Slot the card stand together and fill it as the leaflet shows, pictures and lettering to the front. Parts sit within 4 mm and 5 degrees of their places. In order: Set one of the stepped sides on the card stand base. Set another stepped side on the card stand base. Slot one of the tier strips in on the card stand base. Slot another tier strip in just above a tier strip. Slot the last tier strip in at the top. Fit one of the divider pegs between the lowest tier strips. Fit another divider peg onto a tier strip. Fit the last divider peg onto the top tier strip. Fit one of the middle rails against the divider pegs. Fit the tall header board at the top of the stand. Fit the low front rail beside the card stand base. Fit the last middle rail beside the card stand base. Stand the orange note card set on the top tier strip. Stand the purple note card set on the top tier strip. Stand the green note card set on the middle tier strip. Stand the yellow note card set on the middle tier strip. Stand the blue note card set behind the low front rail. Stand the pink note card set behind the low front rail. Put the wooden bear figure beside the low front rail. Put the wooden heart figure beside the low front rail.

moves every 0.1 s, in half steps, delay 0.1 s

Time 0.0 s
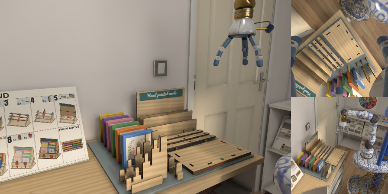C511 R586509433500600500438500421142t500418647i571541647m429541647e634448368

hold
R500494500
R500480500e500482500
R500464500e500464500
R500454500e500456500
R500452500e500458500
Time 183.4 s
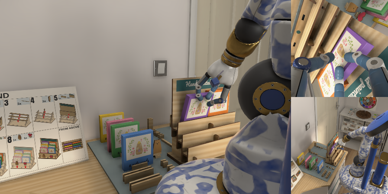C511 R551539414473583549460444573022t500481647i516509646m483509646e567436320

R497500506
R497498506
R497498506
R497500506
R497500506
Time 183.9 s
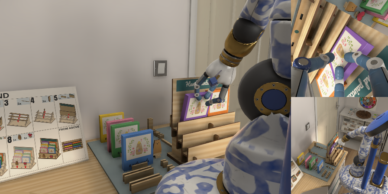C511 R550539415473583549460444573022t500481647i516509646m483509646e566436322

R497500506
R497500506
R497500506
R497500506
R497500506
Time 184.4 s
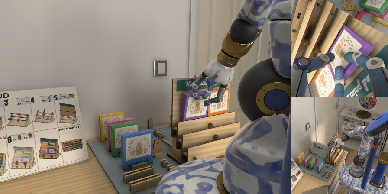C511 R549539417473583549460444573022t500481647i516509646m483509646e565435324

R497498506
R497498506
R497500506
R497500508
R497500508
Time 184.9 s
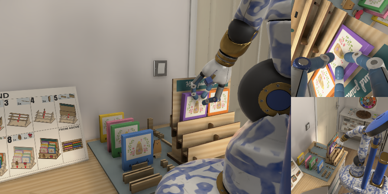C511 R548539419473583549460444573022t500481647i516509646m483509646e563435326

R499500506
hold
hold
hold
R506500481
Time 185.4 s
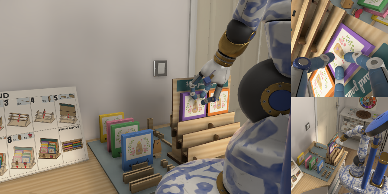C511 R548539420473583549460444573022t500481647i516509646m483509646e562435327

R508500465
R492500459496500498500
R464502462489500495500t500497500i503502500m497502500
R432506463483502492500t500491500i508505500m493504500
R410510463481502492500t500491500i508505500m492505500
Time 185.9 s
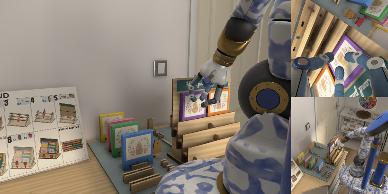C511 R544539411475586545459449576026t500479647i518510646m482510646e564435320

R398518470483502492500
R395524479485500493500
R393528495487500495500
R395530515487500495500
R399530537487498495500
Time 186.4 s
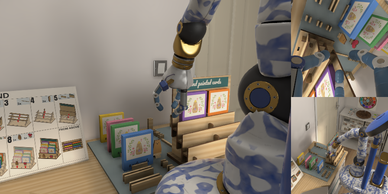C511 R517546406484593532457464583042t500471647i525514646m475515646e552434326

R405532554489498495500
R414532563490498497500
R417532571490498497500
R419532575490498497500
R423532572490498497500
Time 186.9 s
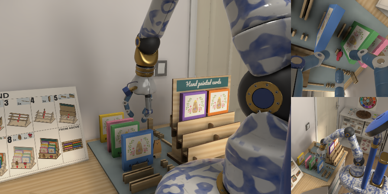C511 R493554421490597521454477586042t500471647i525514646m475515646e532441350

R436526563492498497500
R453518547496498498500
R473510527498498500500
hold
hold
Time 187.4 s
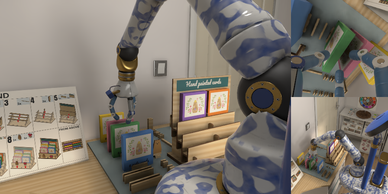C511 R480560433493599514453484587042t500471647i525514646m475515646e519453366

hold
R498516502
R498532502
R498536502
R498530502
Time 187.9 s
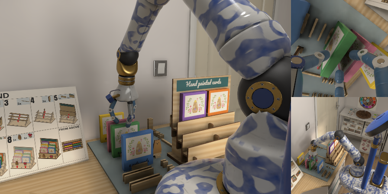C511 R480564434492599515453483587042t500471647i525514646m475515646e518454367

R500518502
R500506500
hold
Rt500503500i498499500m502499500
Rt500509500i493496500m507496500
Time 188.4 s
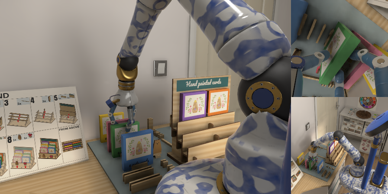C511 R480568434492599515453483586042t500471647i525514646m475515646e517456369

Rt500512500i490494500m510494500
Rt500503499i497498499m503498499
Rt500511495i486492493m513492493
Rt500521489i476485484m524485484
Rt500527485i471482478m529482479
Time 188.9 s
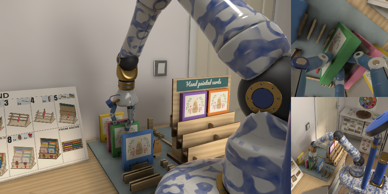C511 R480568434492599515453483586023t500479646i514511644m485511644e517456369

Rt500527484i477483481
R500498502t500529484i481483484m519483484
Rt500528485
Ri482483485m518483485
R500494500
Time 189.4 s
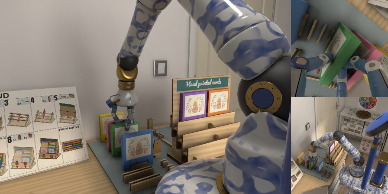C511 R480568434492599514453484587013t500479646i506510641m494510641e517456369

R500468500t500527485i483484485m517484485
R500440500t500526486i484484486m516484486
R504424496
R509420489t500525487i486485488m515486488
R524420475500502502500
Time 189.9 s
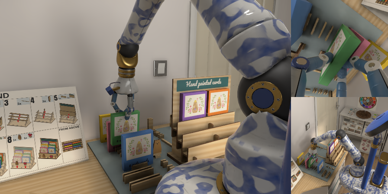C511 R481555433492599515453483586013t500479646i505509641m494509641e520452365

R542424461498502502500i486486488m514486488
R557428452496502502500t500525487i487486489m514487489
R563436443494502503500i487487489m513487489
R568446437492502503500t500524487
R573456432492502503500
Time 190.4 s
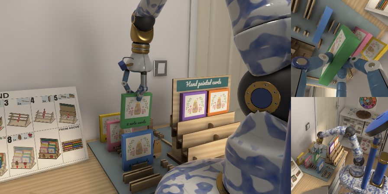C511 R492537423490598514454483587013t500479646i505509641m494509641e533440350

R577472430492502503500
R581484429492502503500
R584492441
R584498457496502500500
R591500483500502500500
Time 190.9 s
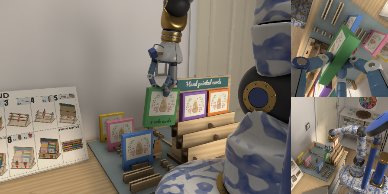C511 R516530404486599510457485589013t500479646i505509641m494509641e549434330

R597502504504500500500
R603502522506498499500
R602502534510498499500
R601504540510498497500
R601502542512498497500
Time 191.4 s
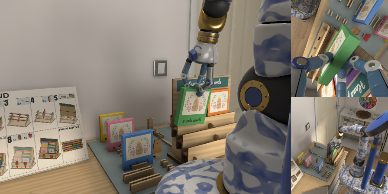C511 R542530408485598515456479587012t500479646i505509641m494509641e554434325

R601502546512500499500i488487490m513488490
R601504546512500499500
R597510548512498497500
R594512551510498497500
R575516547508500499500
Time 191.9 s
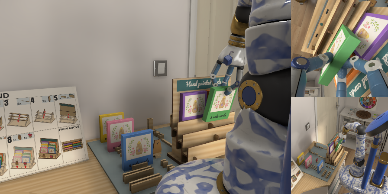C511 R569531421484596525455471584013t500479646i505509641m494509641e553435336

R550520537
R526514521
R507506507502500498500
hold
hold
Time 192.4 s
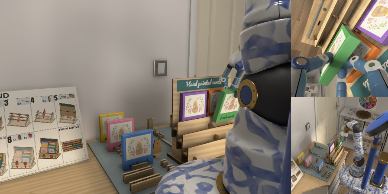C511 R578535428484595527454468583013t500479646i505509641m494509641e553438348

hold
R498502504
R495504507
R495506507
R495506507498500498500
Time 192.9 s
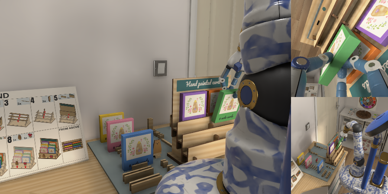C511 R577535429484595528455468583013t500479646i505509641m494509641e553438349

R497506506
R497508506
R497508506498500500500
R496508504
R496508504498500498500
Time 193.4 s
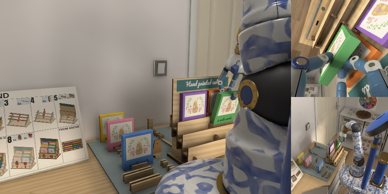C511 R576538431485595526454470584013t500479646i505509641m494509641e552439352

R498508504
R498508504
R496510504e491506513
R496510504498500498500e489506513
R496508504
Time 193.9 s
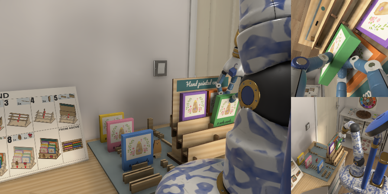C511 R576541432486596524454472584013t500479646i505509641m494509641e551440354

R498508504t500525487i488488491m512488491
R498510504500500500500
R496510504498500500500
R498508504
R498508504500500498500
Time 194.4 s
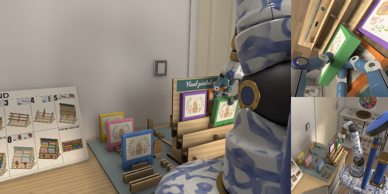C511 R575543433487597522454474585013t500479646i506510642m494510642e550441357

R498510504t500524487i489487491m511488491
R496510504498500500500
R498508504i489488491
Rt500523488
Rt500522489i489487490m511487490
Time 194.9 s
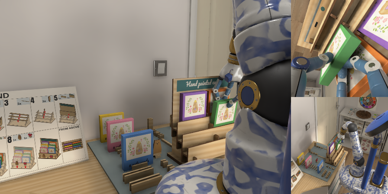C511 R574546434487597521453475585013t500479646i506510642m494510642e549442360

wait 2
R500500500500500500500t500520491i489490492m511490492
Rt500511495i499496498m501496498
Rt500500499i510502503m490502503
Rt500496500i514504505m486504505
Rt500496500i516504505m485504505
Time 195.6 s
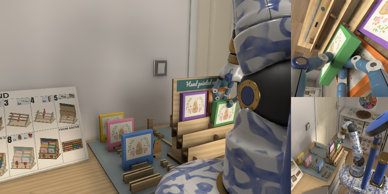C511 R574546434488597521453476585020t500478646i510512643m490512643e549442360

Ri513501503m487501503
Ri505499501m495499501
Ri500498500m500499500
Rm502499500
hold
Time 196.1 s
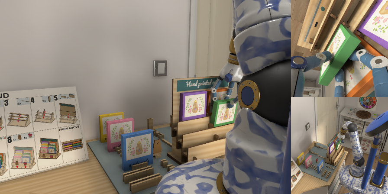C511 R574546434487597521453475585036t500475646i523513647m477513647e549442360

hold
hold
R498480502508500503500
R498462500513500507500
R501458492511500505500
R500462484
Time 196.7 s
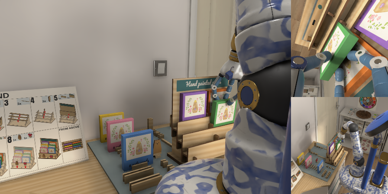C511 R574543434486596525454471584034t500475646i522512647m478512647e550441356

R492462477
R483458472498500500500
R464442478496500498500
R443430490t500497500i503502500m497502500
R428426503496500498500
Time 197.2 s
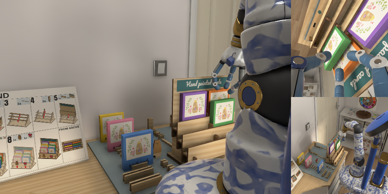C511 R572531428485595527454469583034t500475646i522512647m478512647e551436343

R421432516494500499500t500497500m497502500
R413448531494498499500
R406466540496498498500
R400486546496500498500
R400506546
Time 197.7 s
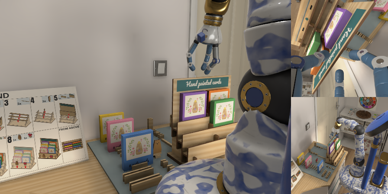C511 R548513433488597523453474585042t500471646i525514647m475514647e548436340

R404524544498500500500
R408538542498500500500
R410548539498500500500
R409554538
R411556535500500500500
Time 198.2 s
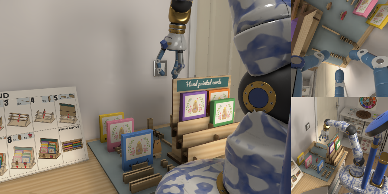C511 R522520445489598519454478586042t500471646i525514647m475515647e537441354

R413556535
R413556537500498500500
R415558537498500500500
R413560535498500500500
R413558535
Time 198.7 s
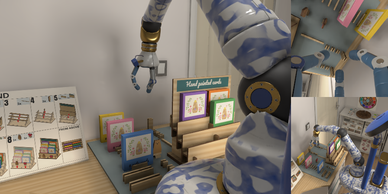C511 R498536454491598517453480586042t500471646i525514647m475515647e523452368

R415556537500500500500
R413558537
R411560537500500500500
R417556535
R431548529
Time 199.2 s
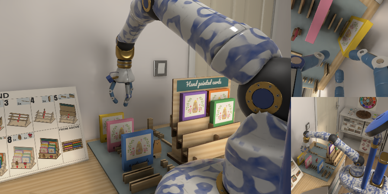C511 R476550463492598515453483587042t500471646i525514647m475515647e509473381

R448536523500500502500
R473520513
R493506507
R500498502
hold
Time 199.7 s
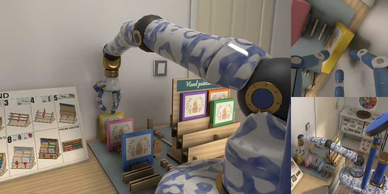C511 R461560468492599515453483587042t500471646i525514647m475515647e504489388

R500502502
R500516502
R500530502
R500536502
R500532502
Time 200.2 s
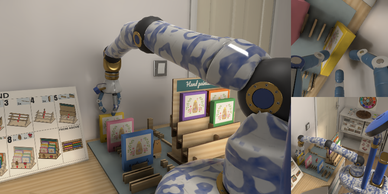C511 R461563469492599515453483587042t500471646i525514647m475515647e504491388

R500518500
R500506500
hold
Rt500502500i497499500m503498500
Rt500508500i492496500m508495500
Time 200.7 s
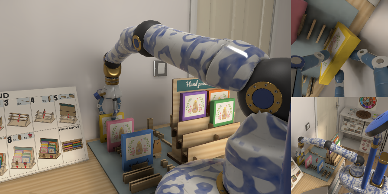C511 R461568469491598515453483587042t500471646i525514647m475515647e504492388

Rt500511501i490494500m510494500
Rt500502499i496497498m505497498
Rt500511495i485491492m515491492
Rt500521489i475485483m525485483
Rt500526485i472483478m528483478
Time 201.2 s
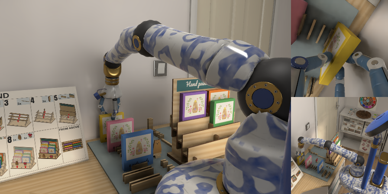C511 R461568469491599515453483587024t500477646i515510645m485510645e504492388

Rt500527485i478483481
Rt500528485i480483483m520483483
Rm520483483
hold
R500494502
R500470500
R500442500t500526486i481484483m519484483
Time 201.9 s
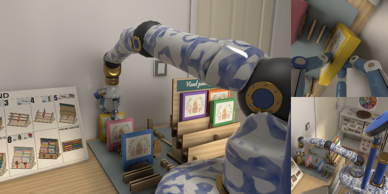C511 R461567469492599515453483587013t500478646i506509642m494509642e504493389

R502424496
R507418489i482485485m518485485
R519418472e506430465
R534420456e513406446
R544426443500500502500t500525487i483485486m517485486e523396435
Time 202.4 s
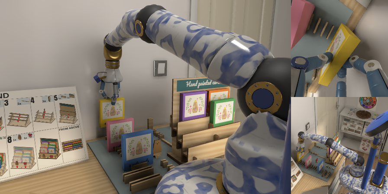C511 R463550467491598515453482587012t500478646i505508641m495508641e506481384

R554434434
R557446426498500502500
R560456421498502502500
R564470417496502502500i484486486
R564482415
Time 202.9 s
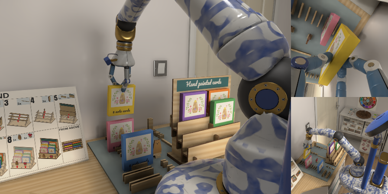C511 R478532448488598516454480587012t500478646i505508641m494508641e516454365

R565490413496500500500
R565496413496500500500
R565498413494502501500
R565500413494502501500
R568500415496500502500
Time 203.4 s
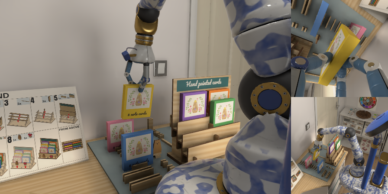C511 R495530424486598514456481588012t500478646i505508641m495508641e533439345

R570500418496500502500
R575502424i484486487m516486487
R578502434498502498500
R578502456502502498500
R580502480504500498500
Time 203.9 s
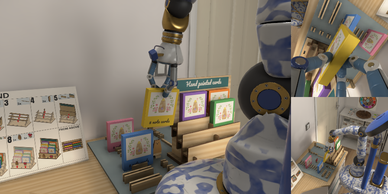C511 R513530405484598513457481588012t500478646i505508641m495508641e553434327

R591502505508498497500
R597504522512498497500
R598508536514498497500
R593510545516498496500
R573516545512498497500
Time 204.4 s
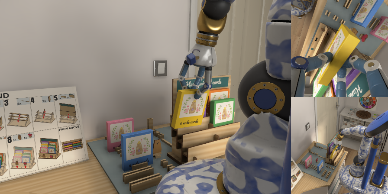C511 R540531405484596522456473585012t500478646i505508641m494508641e561435320

R550518537506500497500
R527512523
hold
hold
hold
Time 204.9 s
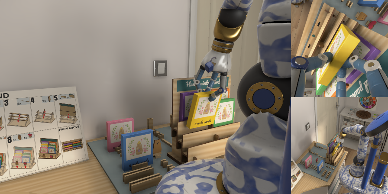C511 R551535413484595527455469583012t500478646i505508641m494508641e557434326

R500500502
R499502506
R497504508
R495504509500502500500
R495506507
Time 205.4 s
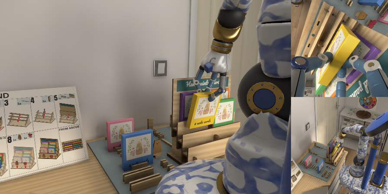C511 R551535414485595527455469583012t500478646i505508641m494508641e556434328

R495506507
R497506506498500500500
R499508506
R499510506498500500500
R496508504498500498500
